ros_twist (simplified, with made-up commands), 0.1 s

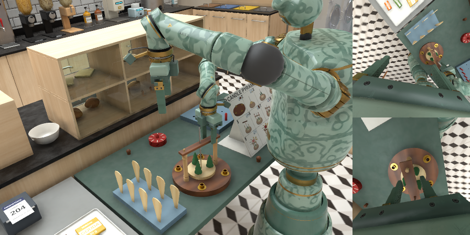R 387 0 175, 1 1 -100, -67 74 0, 46. L 507 266 480, 0 0 -100, 0 -100 0, 110. Base. Camera 374 1056 853, 12 -87 -48, -99 -9 -7

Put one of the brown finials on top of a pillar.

right_twist: {linear: {x: -0.003, y: 0.003, z: 0.054}, angular: {x: 0.00, y: 0.00, z: 0.00}}
right_gripper: {position: 0.046}
left_twist: {linear: {x: 0.001, y: 0.004, z: -0.004}, angular: {x: 0.00, y: 0.00, z: 0.00}}
left_gripper: {position: 0.073}
cmd_vel: {linear: {x: 0.000, y: 0.000}, angular: {z: 0.00}}
